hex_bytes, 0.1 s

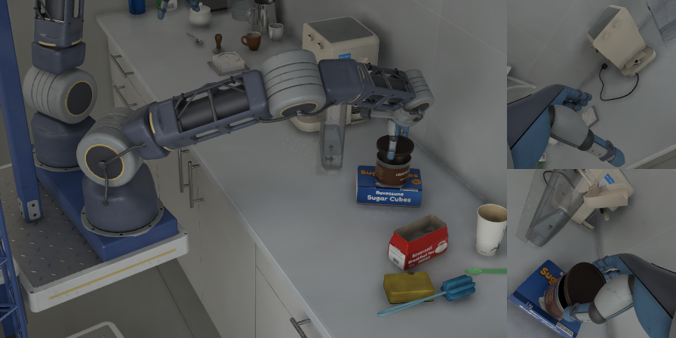R 310 929 1534, -5 100 1, 18 0 98, 78, tips 15 3 104, 18 93 102, 5 95 105, -11 90 102. L -185 767 1911, 0 100 0, -84 0 -55, 81, tips 13 10 103, 18 -89 104, 3 -89 105, -11 -90 102. Camera 1067, 0 54 84, 100 0 0

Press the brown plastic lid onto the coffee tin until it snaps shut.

7FA80C868800800800363800800800800800800800800800800800800800800800800800800000800800800800800800800800800800800800
